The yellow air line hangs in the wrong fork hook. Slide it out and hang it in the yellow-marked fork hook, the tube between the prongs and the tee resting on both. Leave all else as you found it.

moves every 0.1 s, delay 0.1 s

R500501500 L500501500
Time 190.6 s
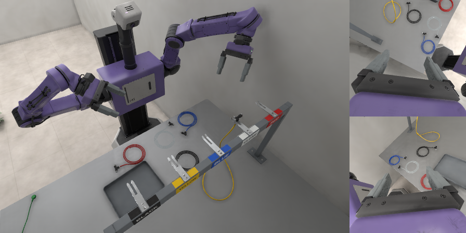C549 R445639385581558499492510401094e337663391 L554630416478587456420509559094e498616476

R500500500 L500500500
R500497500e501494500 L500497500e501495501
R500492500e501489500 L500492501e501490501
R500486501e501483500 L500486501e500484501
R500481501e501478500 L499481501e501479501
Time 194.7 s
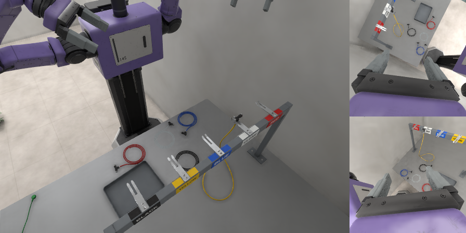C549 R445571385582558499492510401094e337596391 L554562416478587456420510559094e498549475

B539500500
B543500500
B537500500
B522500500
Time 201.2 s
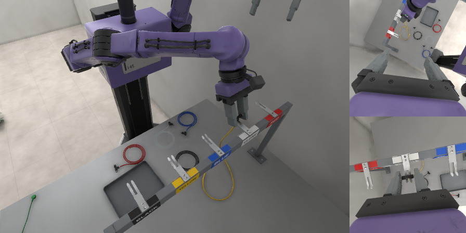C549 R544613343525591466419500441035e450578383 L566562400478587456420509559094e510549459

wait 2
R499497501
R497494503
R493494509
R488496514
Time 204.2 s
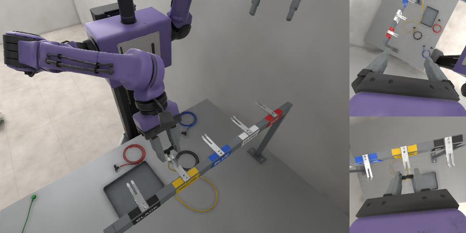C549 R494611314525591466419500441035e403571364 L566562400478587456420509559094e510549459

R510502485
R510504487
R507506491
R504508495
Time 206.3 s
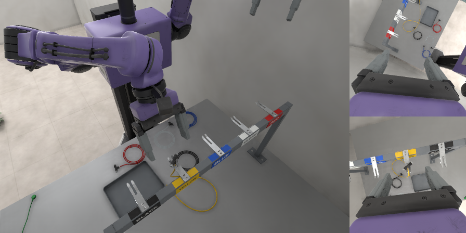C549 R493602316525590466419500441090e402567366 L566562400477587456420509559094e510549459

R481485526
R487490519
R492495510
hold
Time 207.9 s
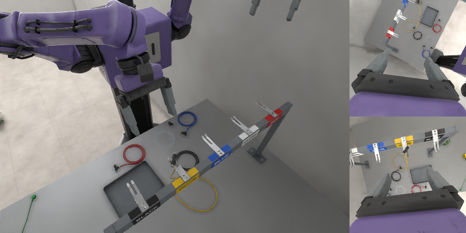C549 R485595326524591466419500441094e393563370 L566562400478587456420509559094e510549459

hold
hold
hold
hold
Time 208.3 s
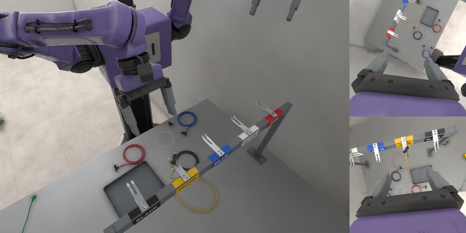C549 R485595326524591466419500441094e393563370 L566562400478587456420509559094e510549459

done
